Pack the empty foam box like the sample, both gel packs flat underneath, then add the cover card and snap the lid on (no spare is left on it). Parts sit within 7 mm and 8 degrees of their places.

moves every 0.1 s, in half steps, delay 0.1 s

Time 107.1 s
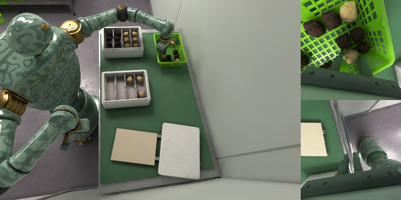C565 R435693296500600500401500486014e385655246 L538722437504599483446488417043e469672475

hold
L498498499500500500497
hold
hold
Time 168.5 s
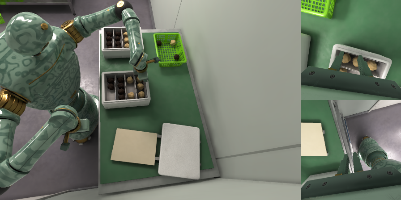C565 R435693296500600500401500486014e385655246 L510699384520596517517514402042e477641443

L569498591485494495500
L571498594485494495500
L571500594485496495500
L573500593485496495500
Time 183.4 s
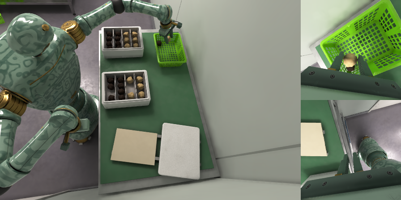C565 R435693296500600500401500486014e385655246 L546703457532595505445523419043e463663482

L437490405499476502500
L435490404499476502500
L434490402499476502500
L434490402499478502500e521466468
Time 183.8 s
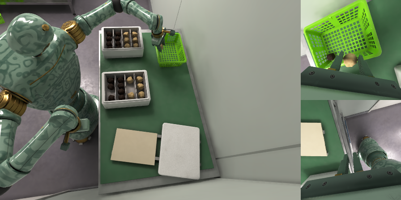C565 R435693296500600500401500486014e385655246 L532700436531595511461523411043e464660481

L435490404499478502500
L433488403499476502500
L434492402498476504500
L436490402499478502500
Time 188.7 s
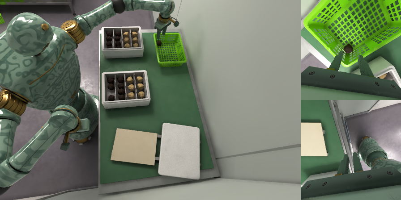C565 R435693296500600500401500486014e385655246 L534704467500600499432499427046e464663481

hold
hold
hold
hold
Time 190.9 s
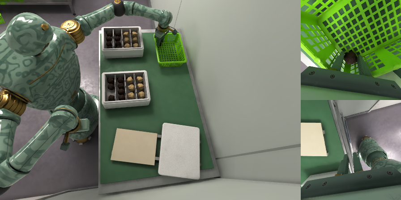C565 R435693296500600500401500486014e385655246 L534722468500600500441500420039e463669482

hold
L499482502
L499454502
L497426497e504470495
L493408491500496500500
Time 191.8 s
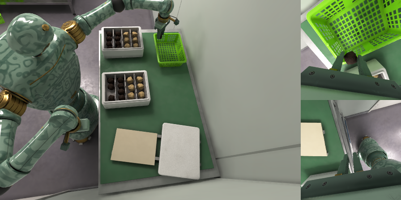C565 R435693296500600500401500486014e385655246 L531699462501600500445500417039e462660482

L434490406499480502500
L431498403499480502500
L431498403499482502500
L430500400499482502500
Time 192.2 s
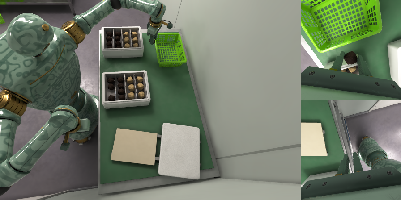C565 R435693296500600500401500486014e385655246 L517694443501600501458501409039e460658484

L430500400497482501500
L431500403497482503500
L431500403498482504500e519466467
L429500402499482502500
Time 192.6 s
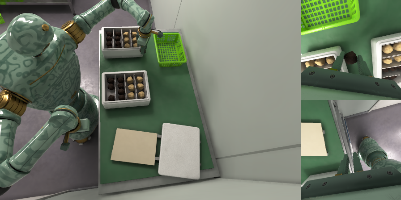C565 R435693296500600500401500486014e385655246 L503694422501600500470501405039e462654480

L429500402499482502500
L430500400497480501500
L430500400497480501500
L429500402499480502500
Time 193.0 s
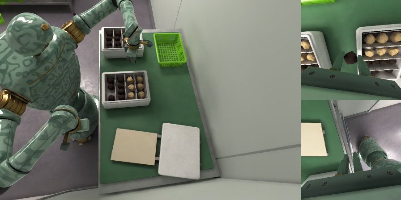C565 R435693296500600500401500486014e385655246 L488694401501600501484501401039e467645470

L429500402499480502500
L431500403497482501500
L431502403497480503500
L431504403497476503500
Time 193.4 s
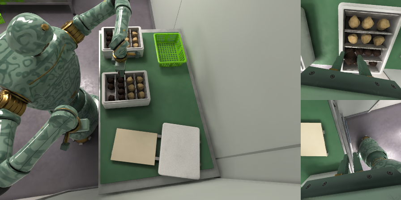C565 R435693296500600500401500486014e385655246 L475694383501600502497502400039e471636452

L439510415497480501500
L454518436497488501500
L473520462
L487512484
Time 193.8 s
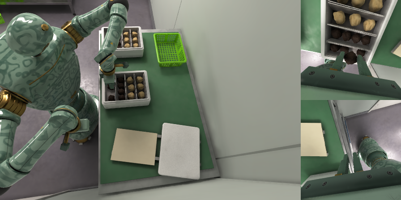C565 R435693296500600500401500486014e385655246 L462696363501600501512501401039e471629434

hold
hold
hold
L500528500
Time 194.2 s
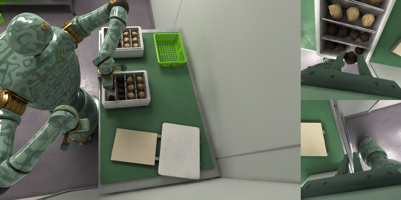C565 R435693296500600500401500486014e385655246 L460698361500600500513500401039e472630431

L500554500
L500552500
L500536500
L497520501
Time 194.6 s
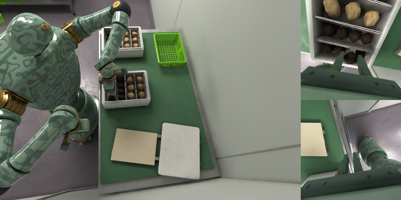C565 R435693296500600500401500486014e385655246 L460706361500600500513500401039e474634430

hold
hold
L500498500
L500498500500500500503
hold
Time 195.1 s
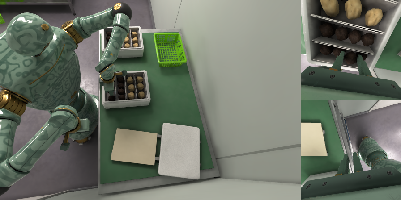C565 R435693296500600500401500486014e385655246 L460709361500600500513500401039e475636430

L500496500
L500476500
L499456502
L499450502
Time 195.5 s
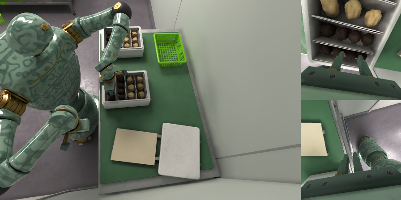C565 R435693296500600500401500486014e385655246 L460708361500600500513500401042e475635430

L497458501
L498476499
L500492500
hold
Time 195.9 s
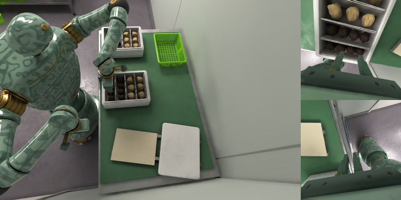C565 R435693296500600500401500486014e385655246 L460699361500600500513500401042e472630431

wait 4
L497500501
hold
hold
hold
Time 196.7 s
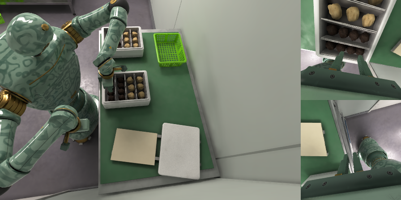C565 R435693296500600500401500486014e385655246 L460699361500600500513500401042e472630431

R523508486496484498486 L518500477498504499460
R550516469494466498500 L538500453494508499460
R572524455493452495500 L554502430491510500460
R584526447492444494500 L564502419489510500500e517538446
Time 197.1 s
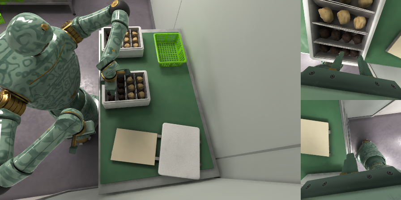C565 R443696291501600498405500470000e387654247 L466699354500600497509497400042e473632428

R590528443490440493500 L568500414488510497500e514540443
R592528444490440493500 L569500412488512497500e511542435
R594528445491440492500 L569500410487512499478
R594528445491440490500 L569502412489510500500
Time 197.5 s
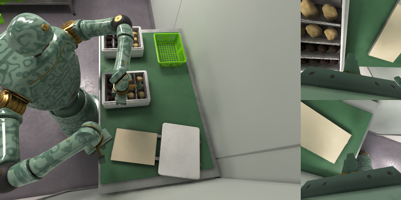C565 R462702279507600493427500432000e393655249 L480699335499600490500490400000e476640415

R594532445493440491500 L569510412489510500500
R593530447494440489500 L566518413487510499500
R587532450495436487500 L556540426488510497500
R580532456495436487500 L545560441490508498500
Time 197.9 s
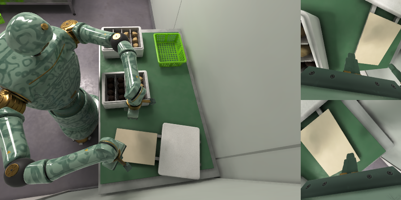C565 R482709267516599495464501407000e401658254 L495702317497599483492483402000e474651397

R560534467496458489500 L529562464
R540532478498480495500 L513552484496502498500
R519518491 L502528494
R505504498 L498508499
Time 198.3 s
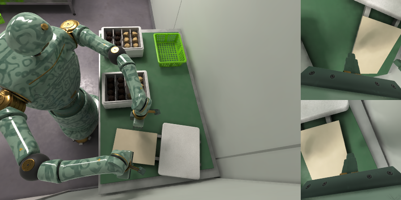C565 R493716261521598498490500400000e408663258 L500714310497598480489480403000e470662387

hold
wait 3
R499498502
hold
hold
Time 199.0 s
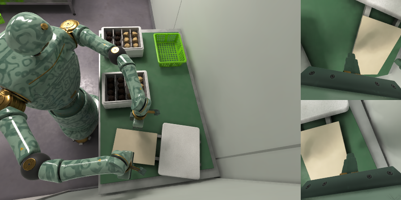C565 R494717261522598498490500400000e409663258 L500715310497598480489480403000e470662387

R498516504 L500518500
R500534504 L500536500
R501540503 L500540500
R499532502 L500532500
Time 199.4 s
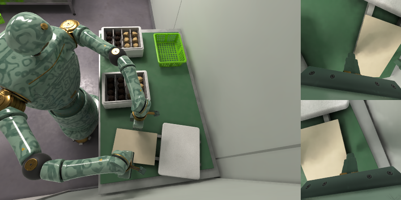C565 R494720261522598498490500400000e409665258 L500719310497598480489480403000e470665387

R498516504499500497500 L499518497
R499504506 L496506494
R500498511 L498498490
R501498513 L498498490
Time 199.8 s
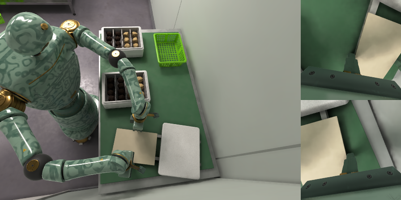C565 R494725262523597498490500400000e409668258 L500723309497598480489480403000e470667386

R500498511 L497498492
L496498494498500499500
L496498494
hold
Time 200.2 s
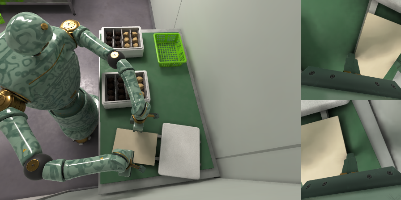C565 R494725262523597496490499401000e409668258 L500723309498598481489480403000e469668384

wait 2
R502494512 L495494491
R501468513 L495470491
R499440513 L494440493
R497420518 L493418497
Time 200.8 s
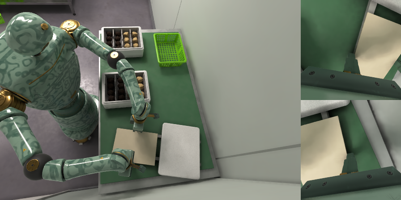C565 R494723262523597496490498401000e409666258 L500721308498598481489481402000e469666384

R495412526 L491410505e502448512
R495424548504494502500 L485422529496498500500
R492442573504492502500 L479440554496496500500
R490466594504492502500 L474462574497494503500
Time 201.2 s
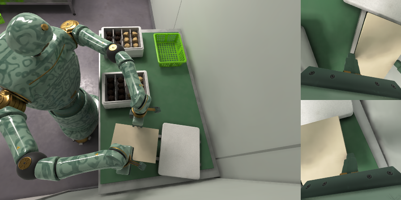C565 R493706266523597496490498400000e409658259 L499705312499598481490481402000e471656389

R486486603504490502500 L471482581497492503500
R486496603504490500500 L469496582497492501500
R485498605504490500500 L470496585497494501500
R484498607504490502500 L469496587497494503500
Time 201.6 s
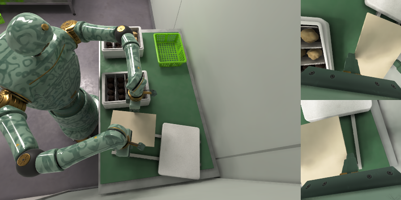C565 R492702281523597497495498400000e410655261 L495700328500598481494481402000e478649411

R484498607504490502500 L469496587497492503500
R485498605504490502500 L472498586497492501500
R483498604504490502500 L472496584497494501500
R482498606504490502500 L472496584497494501500
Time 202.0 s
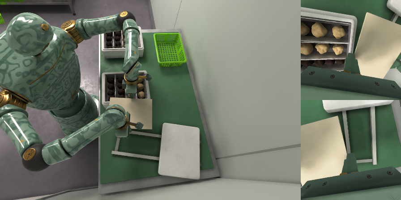C565 R489702304523597498501498400000e415654266 L489701350501598480500480402000e480647433

R482500606504490500500 L472496586497492501500
R483500604504490500500 L472498586497492501500
R483500604504490502500 L472498584497492501500
R485498605504490502500 L474498585497492501500
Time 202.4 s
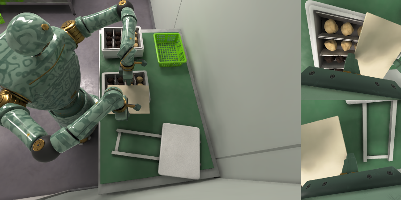C565 R486702321523597500506498400000e421653274 L484700367502598480505480402000e476647453

R484498602504490500500 L475498583497492501500
R484498587504490500500 L478498567498494499500
R486500568 L482498547
R491500542 L490498522497498501500
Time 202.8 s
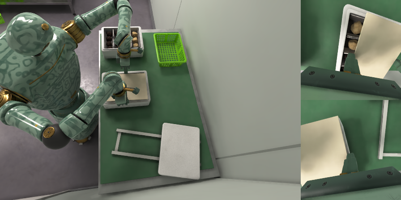C565 R484702342523597501512498401000e426652284 L479700388503598481511480403000e469650470

hold
L498498495
hold
R494500513 L498502495
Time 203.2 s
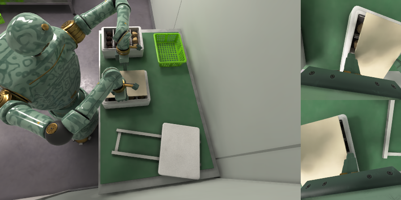C565 R483702346523597501513498401000e428651286 L478700392502598481512481403000e467651474

R494512513502496501500 L496514494494498499500
R495524511499496502500 L494526493493498501500
R497520507 L496520498
R497506503 L497506503
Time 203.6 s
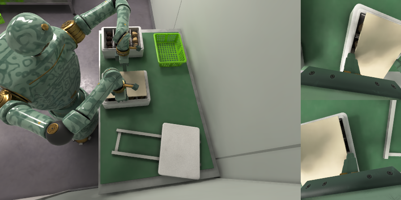C565 R483705346522597500513497401000e428653287 L477704392502598480513480403000e467653475

R497498497 L498500506
R499496493 L497496507
R499482493 L499482508
R497468497 L498468504
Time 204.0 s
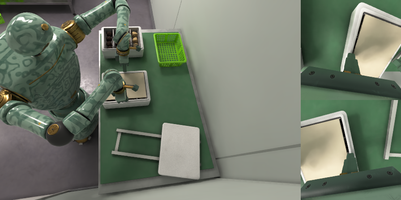C565 R483705345522598501514498401000e428653286 L477704393502598478513478403000e465654477

R498474499 L497474501
hold
hold
hold
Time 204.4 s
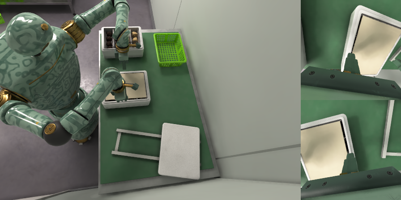C565 R482701345522598501514498401000e427651286 L477700394502598478513478403000e465653477

R498498499
hold
hold
R499500497
hold
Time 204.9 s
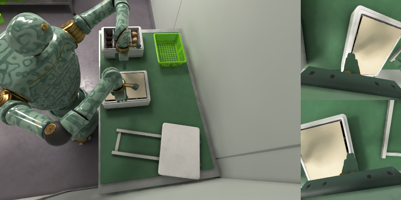C565 R483701345522598501514498401000e427651286 L477700394502598478513478403000e465653477

hold
hold
R515494471501504498500 L498482504513500501500e503468482
R533492440502510494500 L499466508527500503500e511446459
